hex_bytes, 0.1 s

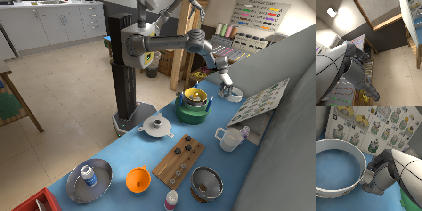R 542 624 922, 0 100 0, 39 0 -92, 36, tips 14 24 134, 25 76 135, 7 76 135, -11 44 63. L 378 268 1632, 0 100 0, -95 0 30, 104, tips 9 10 133, 25 -112 135, 7 -113 135, -11 -113 131. Base. Camera 1464, 4 65 76, 100 -7 0

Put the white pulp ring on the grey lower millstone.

8008017A1800800800CB5800800800800800800800800800800800800800800800800800800000800800800800800800800800800800800800800800800
